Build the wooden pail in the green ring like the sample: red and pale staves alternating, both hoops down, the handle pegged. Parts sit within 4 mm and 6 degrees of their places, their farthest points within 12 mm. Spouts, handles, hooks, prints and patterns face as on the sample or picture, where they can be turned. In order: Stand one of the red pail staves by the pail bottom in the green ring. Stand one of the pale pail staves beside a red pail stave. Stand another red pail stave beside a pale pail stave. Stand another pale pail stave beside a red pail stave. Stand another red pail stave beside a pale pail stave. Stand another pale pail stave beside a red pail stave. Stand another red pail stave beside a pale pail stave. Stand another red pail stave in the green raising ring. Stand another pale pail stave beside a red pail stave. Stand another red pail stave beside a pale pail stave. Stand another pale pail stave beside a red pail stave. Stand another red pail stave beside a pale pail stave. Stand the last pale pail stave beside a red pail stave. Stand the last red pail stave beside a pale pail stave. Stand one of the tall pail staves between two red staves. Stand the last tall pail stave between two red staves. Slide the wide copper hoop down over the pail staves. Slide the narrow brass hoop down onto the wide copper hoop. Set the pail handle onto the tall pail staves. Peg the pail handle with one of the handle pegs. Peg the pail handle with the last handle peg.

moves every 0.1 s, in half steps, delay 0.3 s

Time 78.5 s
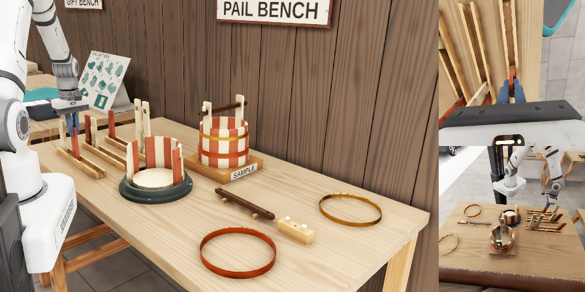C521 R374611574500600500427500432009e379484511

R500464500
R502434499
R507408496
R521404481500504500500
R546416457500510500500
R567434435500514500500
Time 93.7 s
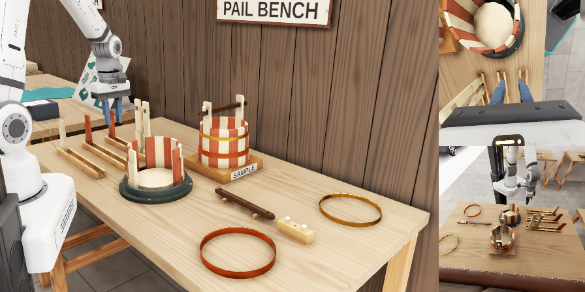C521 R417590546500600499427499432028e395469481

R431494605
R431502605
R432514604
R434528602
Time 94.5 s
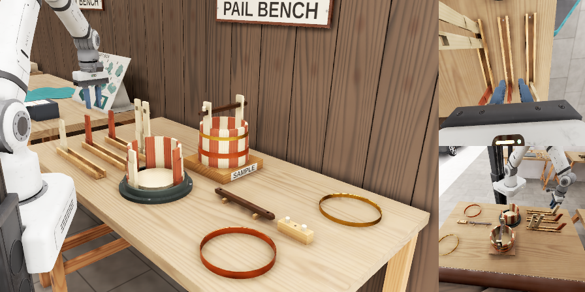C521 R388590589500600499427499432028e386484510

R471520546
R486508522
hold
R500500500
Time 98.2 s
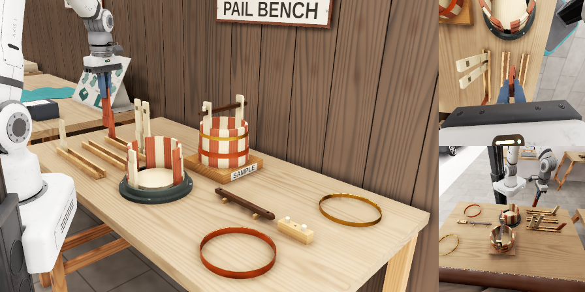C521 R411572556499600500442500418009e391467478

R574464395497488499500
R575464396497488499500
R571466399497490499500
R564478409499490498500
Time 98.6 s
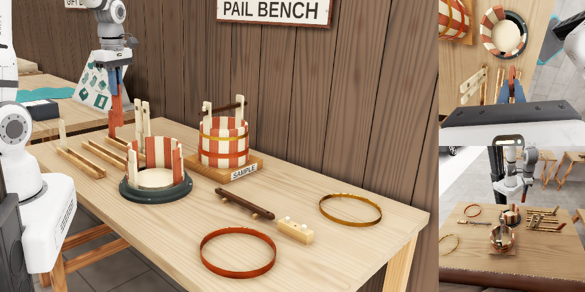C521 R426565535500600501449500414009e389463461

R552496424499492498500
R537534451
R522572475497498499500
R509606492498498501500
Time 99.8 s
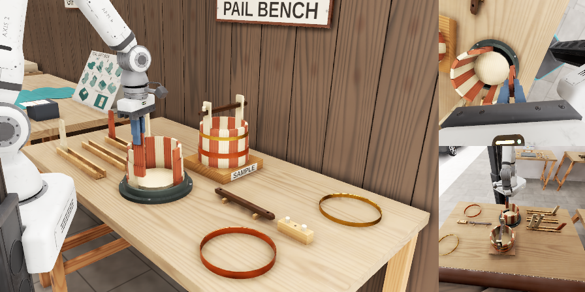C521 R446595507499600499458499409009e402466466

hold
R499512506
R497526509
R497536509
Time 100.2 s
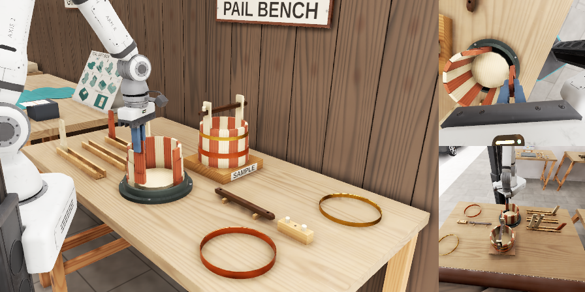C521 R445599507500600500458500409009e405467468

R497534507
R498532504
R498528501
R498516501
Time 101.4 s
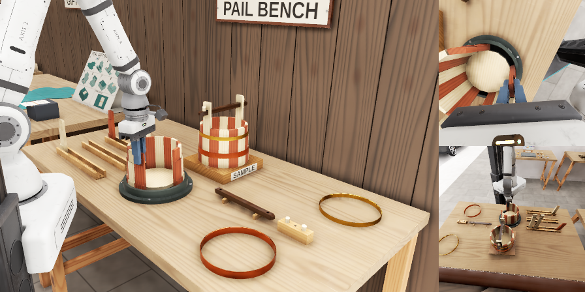C521 R445609509500600500458500409015e411470476

hold
R500488500
R500466500
R500438500
R500414500
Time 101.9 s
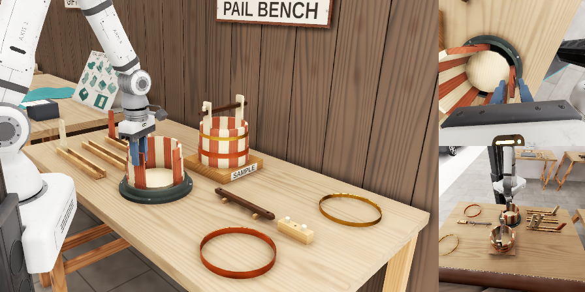C521 R445609509500600500458500409028e411470476

R490412509500502500500
R472430526500504500500
R447460550500506500500
R425490575501508502500
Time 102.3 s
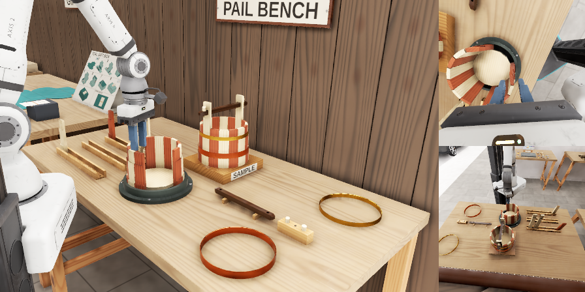C521 R445595509500600500458500409028e404466468

R410508588501510502500
R403514592501512502500
R401514593501514502500
R401516593501514502500
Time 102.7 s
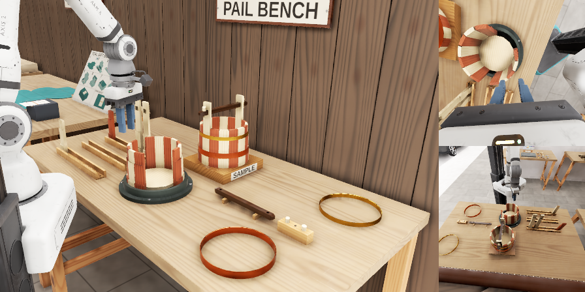C521 R432588521500600500454500411028e395464465

R402516595501512502500
R402516595501512502500
R401516593501512502500
R401516593501512502500
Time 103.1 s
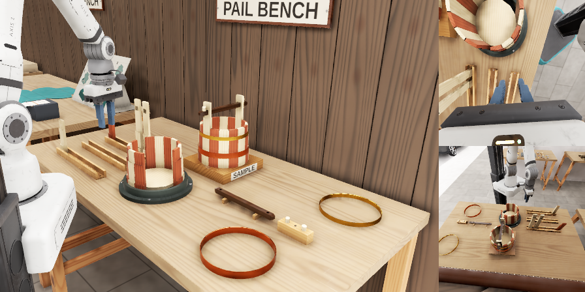C521 R412591540500600500446500416028e393466475

R401516593501512502500
R404516594501512502500
R402516595501512502500
R402516595501512502500
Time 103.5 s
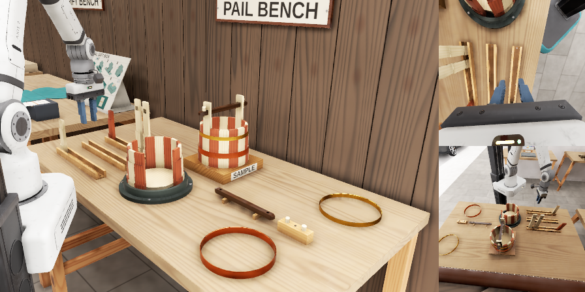C521 R392594559500600499439500421028e388471489

R403516592501512502500
R406514590501512502500
R421512575501512502500
R442510556
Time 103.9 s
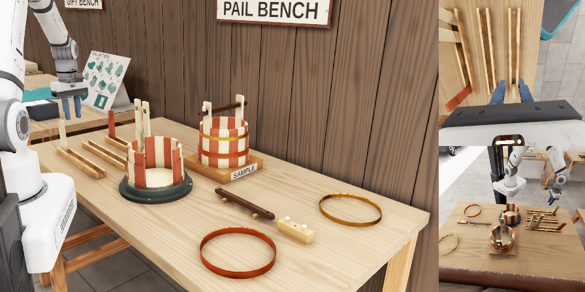C521 R372597578500600499432499426028e380479504

R465506534503504501500
R486502515
hold
R502500499500500500500
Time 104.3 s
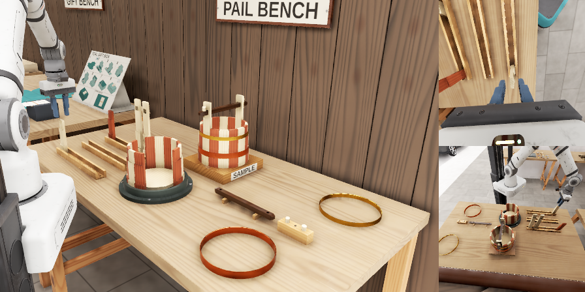C521 R357599592500600499428499431028e372488515

hold
hold
R500512500
R500526500
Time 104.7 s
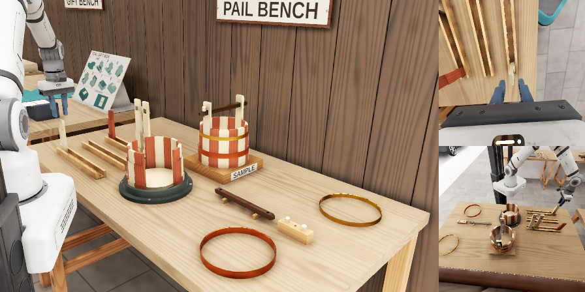C521 R356599593500600500427500432028e371490516

R500540500
R502544499
R502538499
R502530499500500500472
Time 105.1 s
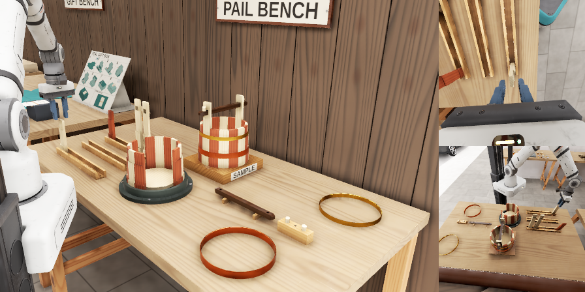C521 R356603593500600500427500432028e371491517

R500518500
hold
hold
hold
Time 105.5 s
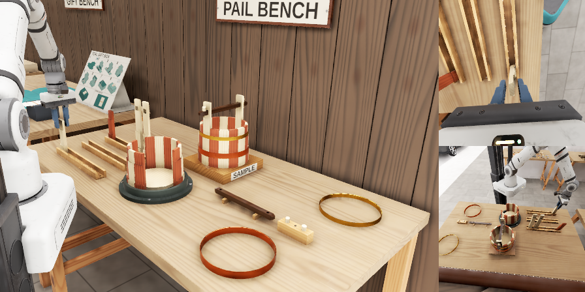C521 R356610593500600500427500432021e370494521

hold
R500494500
R499476498
R501452497
R504422495
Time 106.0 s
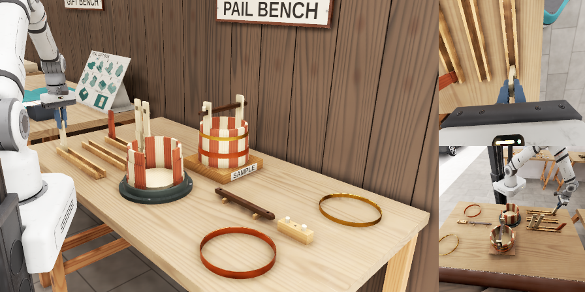C521 R356611593500600500427500432009e370494521

R512404492500498500500
R533410473500492500500
R556430450500488500500
R577450429500482500500
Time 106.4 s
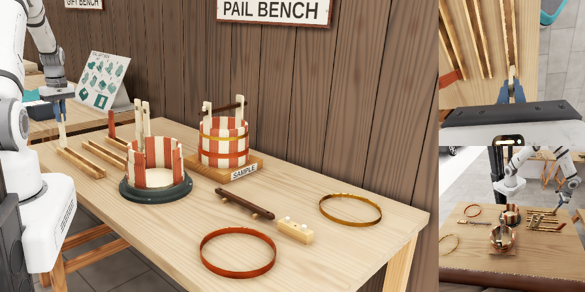C521 R356604592500600500427500431009e371490517

R589460418497480499500
R596466413497478499500
R597466415499478498500
R598466412499478498500
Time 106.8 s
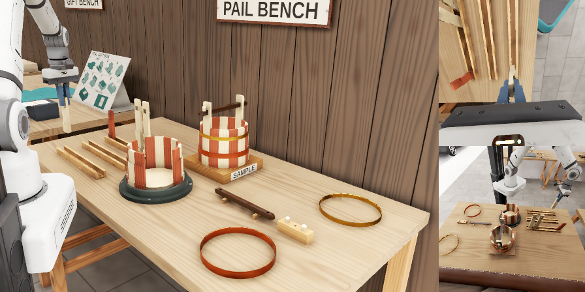C521 R367586583499600501433500426009e377479504

R598464412499478498500
R598466412499478498500
R596466413499478498500
R596466413497478499500
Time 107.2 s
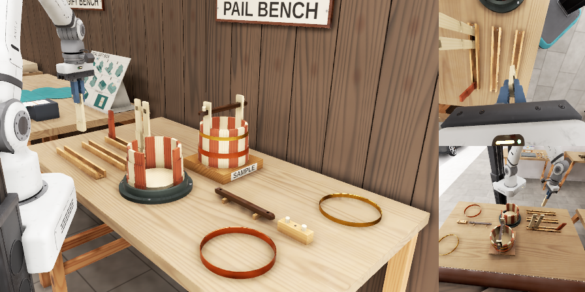C521 R387579566499600500446500416009e385470487

R598464412497478499500
R598466412499478498500
R598466412499478498500
R598466412499478498500
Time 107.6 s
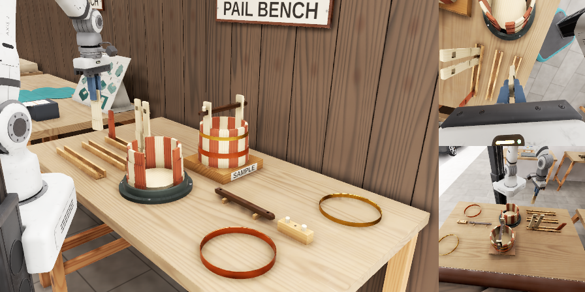C521 R404573550499600500458500409009e388465470

R599464414499478498500
R598464412499476498500
R596466413497478499500
R589476421497480499500
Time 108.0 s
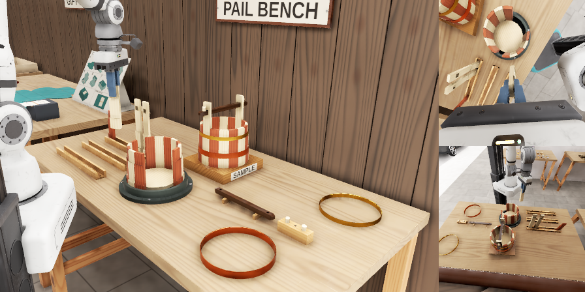C521 R426565530499600501475500403009e388463457

R576494434497482499500
R552530455499488498500
R532568476499494498500
R514602493
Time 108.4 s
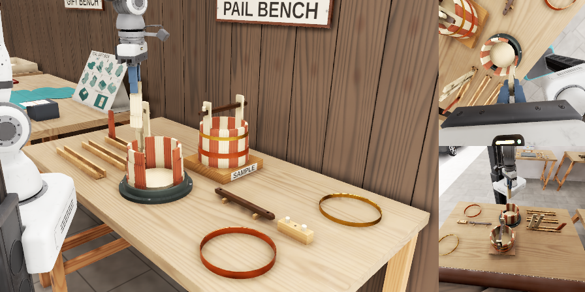C521 R446558513499600500490500401009e386462452

R506624498
R500630500
R500622500
R500594500502498499500
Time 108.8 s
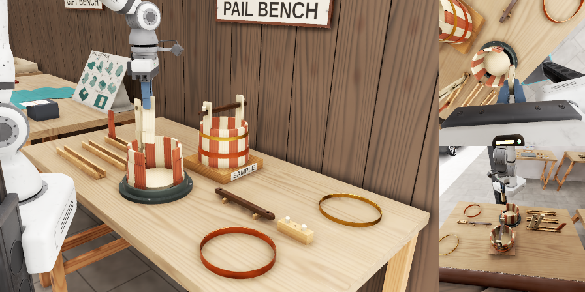C521 R453571506499600500496500400009e393463456

R500562500
R500530500
hold
hold
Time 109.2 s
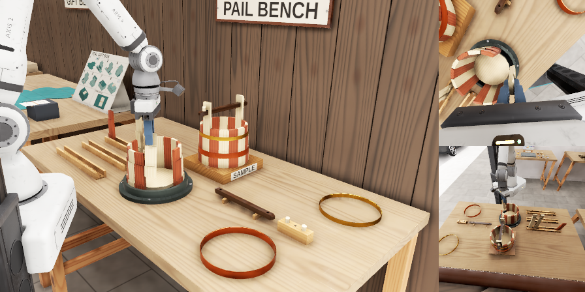C521 R453595506500600500496500400009e406467467

hold
hold
R498510504
R496522505
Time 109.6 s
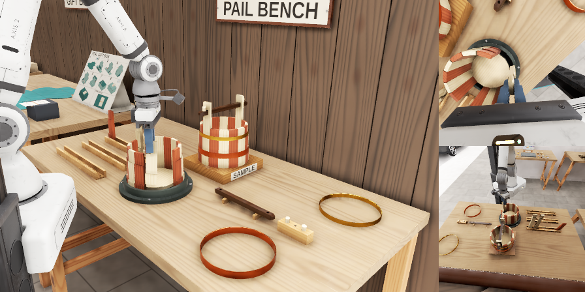C521 R453599506500600500496500400009e409468469

R495528503
R495526503
R497524502
R498524504
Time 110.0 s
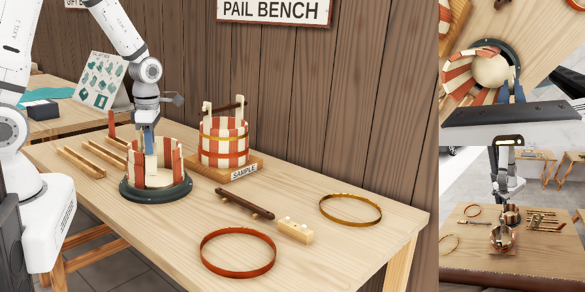C521 R453601507500600500496500400009e410468470

R498524501
R500520500
R500512500
hold
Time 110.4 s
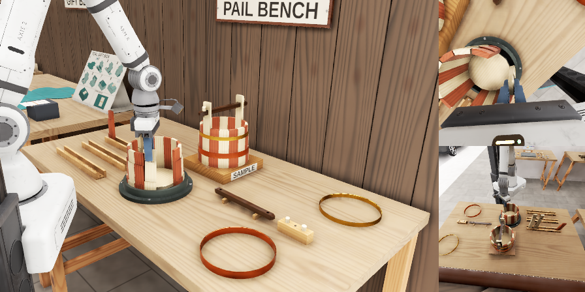C521 R452607507500600500496500400009e413470474

hold
R500504500500500500519
hold
hold
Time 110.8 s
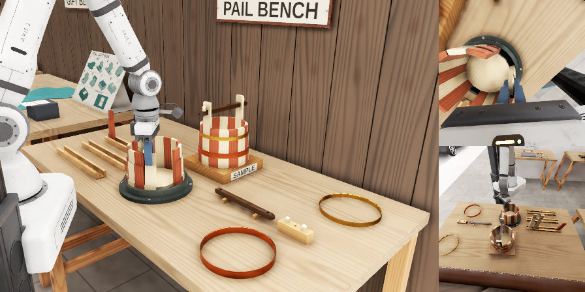C521 R452609507500600500496500400009e415471475

hold
hold
hold
R500486500
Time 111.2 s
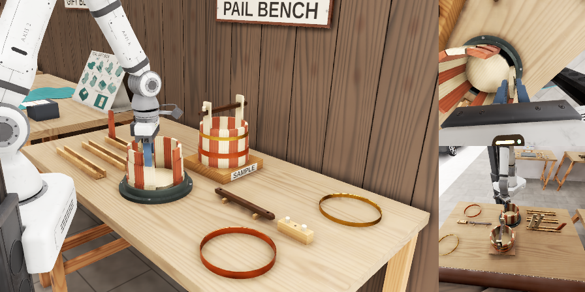C521 R452610507500600500496500400023e415472475

R500464500
R500436500
R498412501
R490412514498504501500
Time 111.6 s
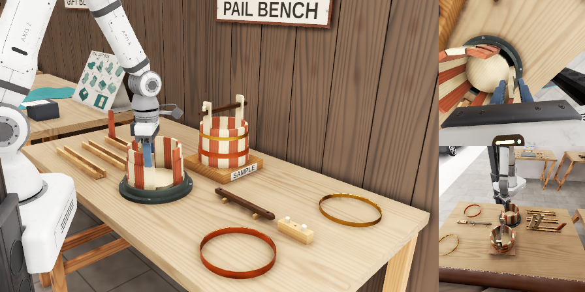C521 R452609507500600500496500400028e415471475

R476430533498508501500
R459460561500512500500
R438486587500516500500
R426502605501520502500
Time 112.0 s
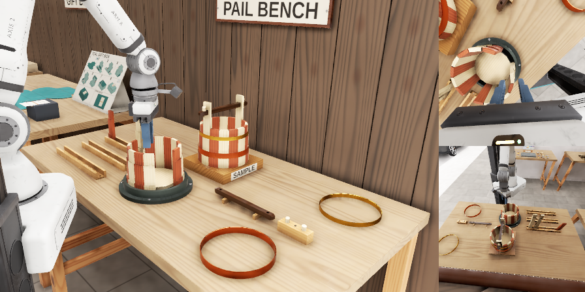C521 R451593508500600500495500400028e404466466

R422510610501522502500
R422512610501524502500
R421510611501522502500
R421510611501522502500
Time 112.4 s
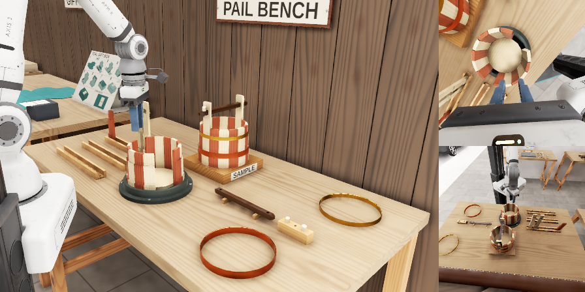C521 R440588524500600500484500401028e399466470

R421510611503522501500
R421510611503524501500
R421510611501522502500
R424512612501522502500
